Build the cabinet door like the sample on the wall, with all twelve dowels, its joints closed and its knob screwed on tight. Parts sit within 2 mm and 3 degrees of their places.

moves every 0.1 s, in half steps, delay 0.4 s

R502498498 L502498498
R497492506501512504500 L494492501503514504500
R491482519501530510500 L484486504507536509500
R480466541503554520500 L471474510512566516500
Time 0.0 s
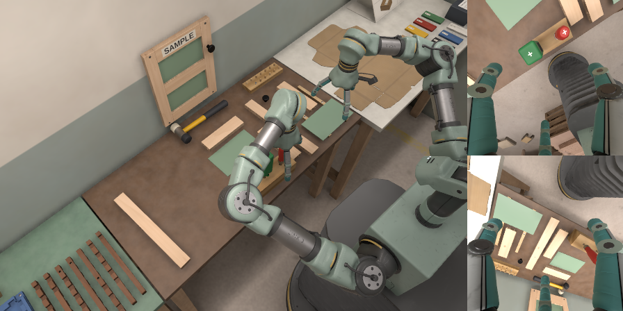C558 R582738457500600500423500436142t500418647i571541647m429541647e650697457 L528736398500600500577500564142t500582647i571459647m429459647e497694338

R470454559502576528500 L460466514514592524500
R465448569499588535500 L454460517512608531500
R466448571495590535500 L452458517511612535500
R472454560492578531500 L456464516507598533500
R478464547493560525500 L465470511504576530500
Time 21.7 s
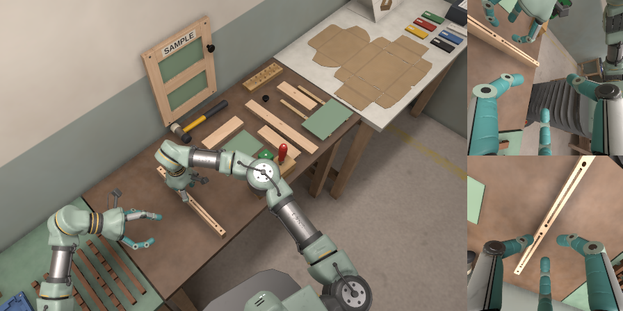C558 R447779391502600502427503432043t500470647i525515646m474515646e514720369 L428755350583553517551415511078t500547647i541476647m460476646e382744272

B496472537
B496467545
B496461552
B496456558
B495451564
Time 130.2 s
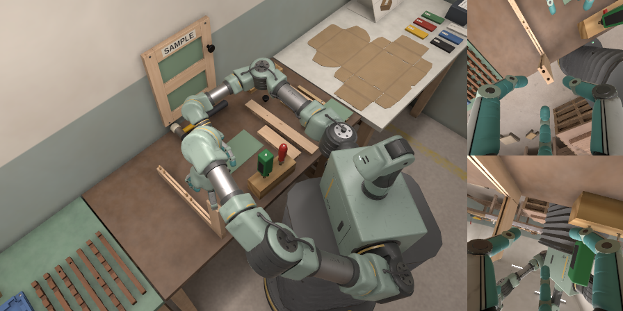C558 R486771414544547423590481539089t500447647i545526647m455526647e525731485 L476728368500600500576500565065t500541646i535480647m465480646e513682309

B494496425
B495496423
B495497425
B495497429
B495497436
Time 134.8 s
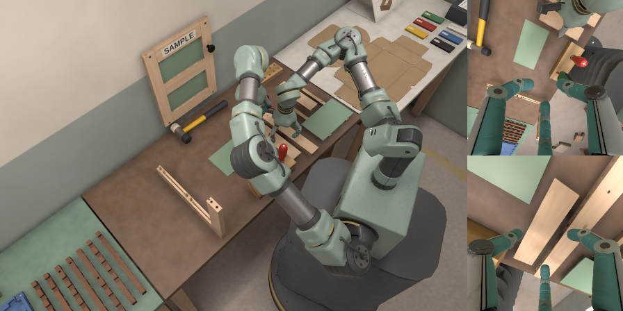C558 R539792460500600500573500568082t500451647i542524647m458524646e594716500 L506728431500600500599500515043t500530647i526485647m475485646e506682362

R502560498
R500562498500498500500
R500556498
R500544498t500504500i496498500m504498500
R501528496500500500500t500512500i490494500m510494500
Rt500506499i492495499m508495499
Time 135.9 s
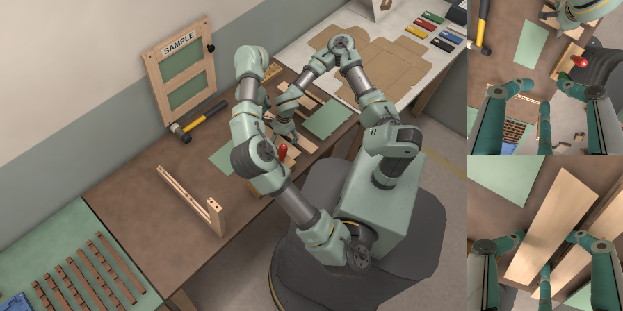C558 R539806460500600500573500569067t500456646i534522646m466521646e591724501 L506728431500600500599500515043t500530647i526485647m475485646e506682362

R500438498t500526494i497485498m504484498 L496494472522456499500
R500414498496504501500t500522495i503486499m497486499 L492492457534432495500
R499400496492508499500t500518497i508487501m492487501 L491492447543414490500
R502386498481516497500t500516497i510489501m490489501 L490492441550400483500
R502368500471524494500t500516497i510490501m490490501 L490492441553394476500
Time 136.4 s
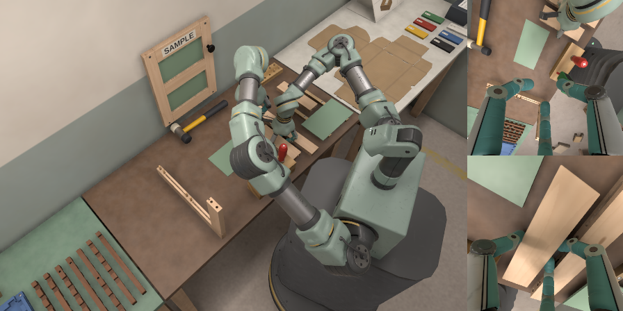C558 R539804461500600500573500569048t500456646i518519643m482519642e592722501 L505728431500600502598500520043t500530647i526485647m475485646e503683358

R501350504463530493500e548458499 L489490439556394466500
R500336502458534492500t500518497i504489499m497488499e542456496 L489490439557396458500
R491330495454536488500t500521496i490491496m510490496e521454491 L489492439556402452500e441588383
R480334487451538485500t500522495i488490495m512490495 L488494441553410448500
R449360465449538481500i489490495m511490495 L491494451544428453500
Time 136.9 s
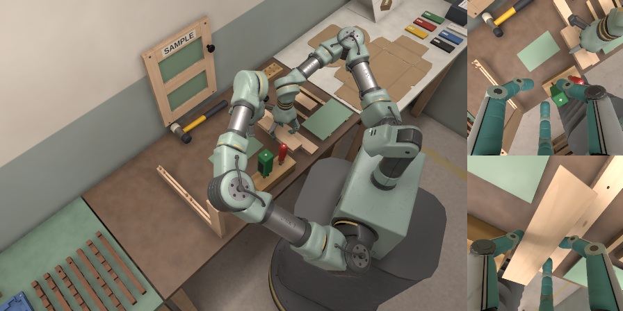C558 R539783460501599489579505561056t500454647i525519645m475519645e600714501 L503727422498595532569478569043t500530647i526485647m475485646e488690334

R416394445448538477500t500520496i493489496m508489496 L493494463533446461500
R386436423450536475500t500518497i497490498m503489498 L497496478521468475500
R371468413452532474500t500516497i499491498m501490498 L498498488
R368490409456530476500t500515497i501491499m500490499
R375498414460526477500t500514497i501491499m499491499e373528455
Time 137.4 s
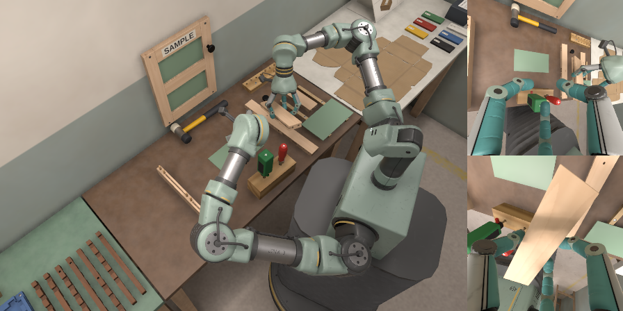C558 R535753457503591458592513536053t500456647i521520644m478520644e598706499 L501725412495578562507439579043t500530647i526485647m475485646e479705314

R399500429469520482500e397530460
R428500445478514487500m499490499e423522466
R457498466487510492500t500516497i499491498m501489498
Rt500517497i498490498
Rm502489498
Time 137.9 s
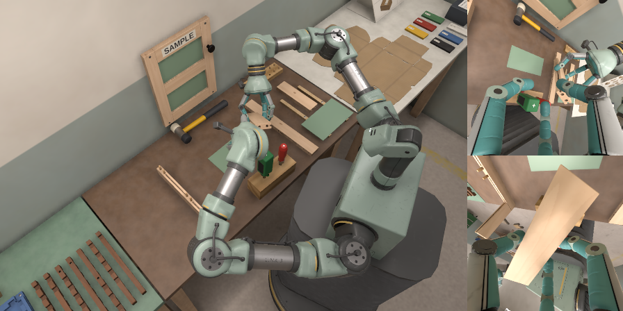C558 R510747441507572431599504513054t500455647i523520644m477520645e574710491 L500725410495575567494433574043t500530647i526485647m475485646e478708311

hold
Rm501488498
hold
hold
hold
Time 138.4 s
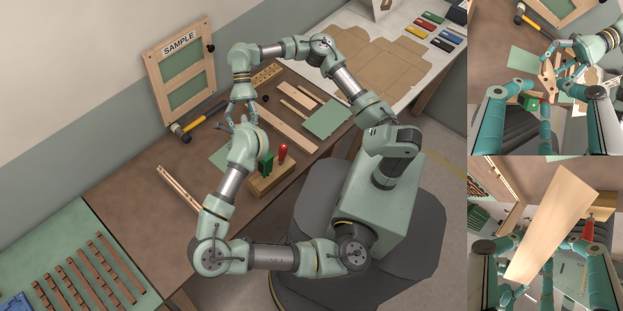C558 R502747435506566426600499508054t500455647i523519644m477520645e568712489 L500725410495575566494433574043t500530647i526485647m475485646e478708311

hold
hold
hold
R504498499 L502496500
Rt500518496i500490499
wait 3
L504514512
L505530523502500498500
L507542533
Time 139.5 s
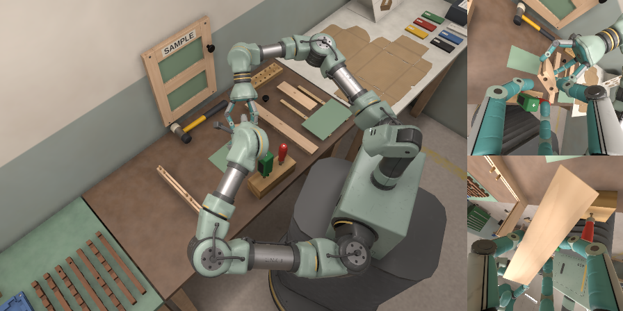C558 R502747435506567426600499508054t500455647i523519644m477519645e569712489 L500725410495575566494433574043t500530647i526485647m475485646e478707312

L505544536502502498500
Rm500488498 L503538534
L502532528t500495500i496502500m503502500
L501520518t500488500i490506500m510506500
Lt500488500i490506500
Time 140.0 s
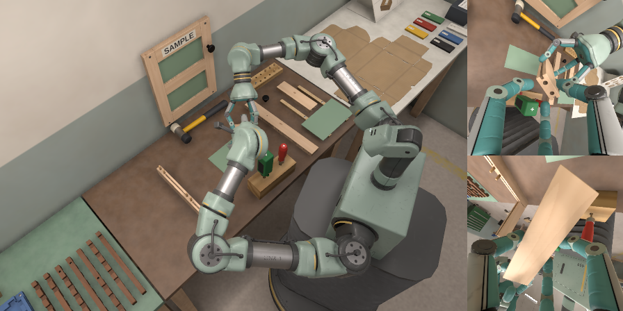C558 R502747435506567426600499508054t500455647i523519644m477519645e569712489 L501731416496574567494433574043t500530647i526485647m475485646e477711315

L500502502t500494500i490506500m510505500
Lt500496497i496503497m504503497
Ri501489499m499488498 Lt500486492i487509491m513509491
Rt500513498i499495500m502495499 Lt500478488i479514484m520514485
Rt500505500i500497500m500497500 Lt500476487i480515485m519515486
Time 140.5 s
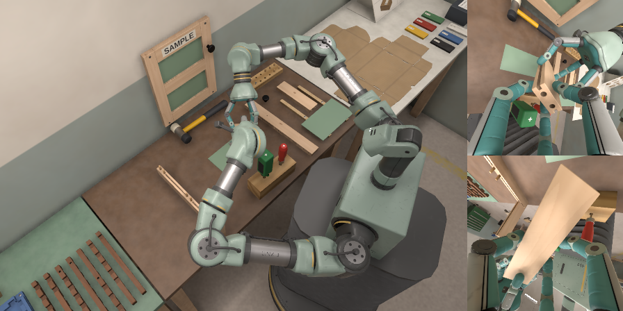C558 R502747435506567426600499508054t500455647i523519644m477519645e569712489 L500735419497574567494433574025t500522648i517489648m484489647e476714318

Rt500499500i501500500m499500500 Lt500475487i485516489m514516490
Rt500498500i502500500m498500500 Lt500474486i492516492m509515492
Rt500497500i503501500m497501500 Lt500476487m508516492
Rt500497500i504502500m496502500 Li493517492m507517492
Rt500489499i518507501m480508501
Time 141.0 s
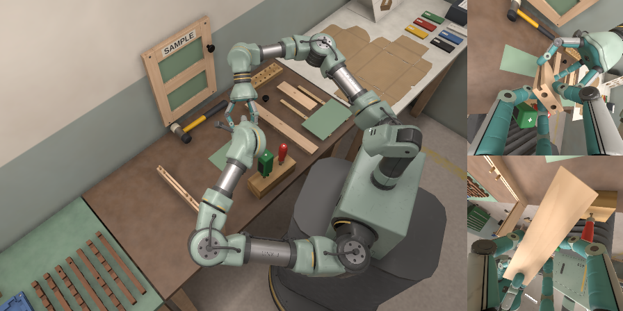C558 R502747435506567426600499508056t500453647i523520645m477520645e569712489 L500735419497574567494433574013t500521646i506491641m493491641e476714319

Rt500492499i518506501m481506501
Rt500497499i515504501m485504501 Lt500475486i495518492m505517492
Rt500503500i508501500
R502494500t500504500m497500500 Lt500474486i496518493m504518493
R500482516i502500500
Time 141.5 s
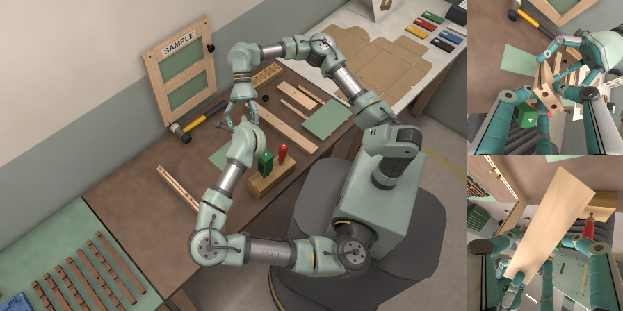C558 R502747435506566426600499508085t500443646i539526646m459526646e569712489 L500735419497574567494433574013t500521646i506491642m493491642e476714319

R499466535 Li497519494m503518494
R495454549t500501500
R491456552 L499496496500496498500t500473485i499519494m501519494
R478482533 L484498490494482485500
R465518509502498498500 L465498481486462470500
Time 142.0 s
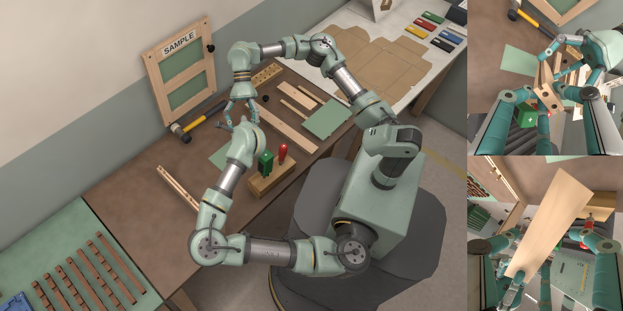C558 R502744438506567426600499508088t500447646i544526646m455526646e569711489 L500735419497574567494433574012t500522646i506492642m493492642e476714319

R449558481503498495500 L437500468477436451500i500519494m500519494
R436586464505498493500 L418502459471414437500
R435598455505498493500 L405502453466398432500
R439594456 L398504452464388432500
R454574462503498495500 L398504450461382439500
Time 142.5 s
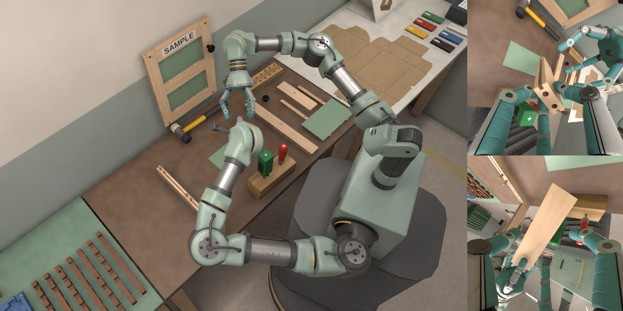C558 R497744443507567426600498508088t500448646i544526646m455526646e563711485 L496736417496579561473440575012t500522647i507492642m493492642e476713318

R468554472 L398502450460376445500
R484530484 L400502449461374453500t500472483
L398502452460370461500
R499504496 L398504452459370469500
L403504453460372477500
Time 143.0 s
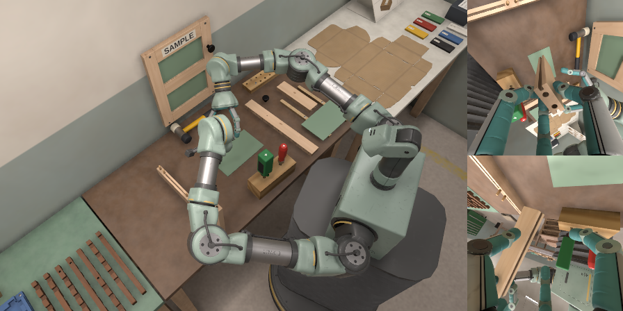C558 R485761436511568428599494510088t500448646i544526646m455526646e550720476 L475738407498593537409483537012t500522647i507492642m493492642e478707319

L418504461464386485500
L437506468471404492500
L459516480479438497500
L474526485490466499500i501518495m500518495
L486524490
